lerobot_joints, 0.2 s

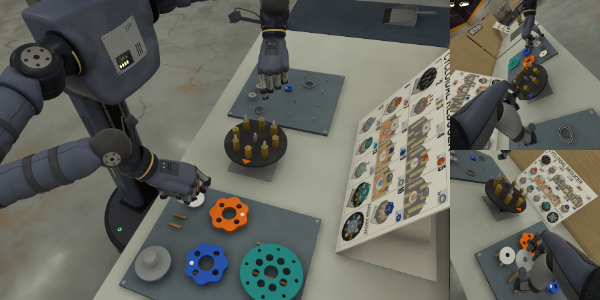R joints 62 75 -62 125 76 -59 14, 462 -248 62, 0 0 -100, 81 59 0, 24, tips 17 20 107, 17 73 107, 6 45 63, -10 42 57, -22 42 51. L joints 81 51 -73 112 93 -62 -10, 492 103 117, 5 -4 -100, -36 93 -5, 36, tips 16 -10 116, 15 -79 112, 6 -44 75, -10 -41 66, -21 -39 60. Torso joints 642. Base. Camera 830 -571 707, -41 55 -73, 85 51 -9
{"right_j1.pos": 61.8, "right_j2.pos": 74.8, "right_j3.pos": -61.9, "right_j4.pos": 125.0, "right_j5.pos": 76.1, "right_j6.pos": -58.6, "right_j7.pos": 14.2, "right_grip.pos": 25, "right_thumb_x.pos": 16.9, "right_thumb_y.pos": 19.8, "right_thumb_z.pos": 106.6, "right_index_x.pos": 16.5, "right_index_y.pos": 73.4, "right_index_z.pos": 107.4, "right_middle_x.pos": 6.4, "right_middle_y.pos": 44.7, "right_middle_z.pos": 63.2, "right_ring_x.pos": -10.3, "right_ring_y.pos": 42.2, "right_ring_z.pos": 56.5, "right_little_x.pos": -21.8, "right_little_y.pos": 42.1, "right_little_z.pos": 51.2, "left_j1.pos": 81.2, "left_j2.pos": 50.6, "left_j3.pos": -73.0, "left_j4.pos": 112.0, "left_j5.pos": 93.3, "left_j6.pos": -61.7, "left_j7.pos": -9.7, "left_grip.pos": 38, "left_thumb_x.pos": 15.8, "left_thumb_y.pos": -10.3, "left_thumb_z.pos": 116.5, "left_index_x.pos": 15.5, "left_index_y.pos": -79.2, "left_index_z.pos": 111.9, "left_middle_x.pos": 6.0, "left_middle_y.pos": -43.7, "left_middle_z.pos": 74.5, "left_ring_x.pos": -9.9, "left_ring_y.pos": -40.6, "left_ring_z.pos": 65.6, "left_little_x.pos": -21.4, "left_little_y.pos": -39.5, "left_little_z.pos": 59.8, "t1.pos": 642.5, "forward.pos": 0.0, "left.pos": 0.0, "turn_left.pos": 0.0}

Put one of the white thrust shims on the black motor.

{"right_j1.pos": 66.3, "right_j2.pos": 65.4, "right_j3.pos": -60.5, "right_j4.pos": 121.7, "right_j5.pos": 80.3, "right_j6.pos": -64.9, "right_j7.pos": 8.9, "right_grip.pos": 9, "right_thumb_x.pos": 16.8, "right_thumb_y.pos": 27.7, "right_thumb_z.pos": 104.5, "right_index_x.pos": 17.8, "right_index_y.pos": 65.4, "right_index_z.pos": 104.5, "right_middle_x.pos": 6.4, "right_middle_y.pos": 44.7, "right_middle_z.pos": 63.1, "right_ring_x.pos": -10.5, "right_ring_y.pos": 42.4, "right_ring_z.pos": 56.4, "right_little_x.pos": -21.3, "right_little_y.pos": 41.2, "right_little_z.pos": 51.7, "left_j1.pos": 78.2, "left_j2.pos": 59.6, "left_j3.pos": -71.8, "left_j4.pos": 115.8, "left_j5.pos": 94.5, "left_j6.pos": -61.1, "left_j7.pos": -11.8, "left_grip.pos": 26, "left_thumb_x.pos": 16.8, "left_thumb_y.pos": -21.3, "left_thumb_z.pos": 106.5, "left_index_x.pos": 16.1, "left_index_y.pos": -74.6, "left_index_z.pos": 108.0, "left_middle_x.pos": 6.0, "left_middle_y.pos": -43.7, "left_middle_z.pos": 74.4, "left_ring_x.pos": -9.9, "left_ring_y.pos": -40.6, "left_ring_z.pos": 65.2, "left_little_x.pos": -21.2, "left_little_y.pos": -39.5, "left_little_z.pos": 59.9, "t1.pos": 642.5, "forward.pos": 0.1, "left.pos": 0.0, "turn_left.pos": 0.0}
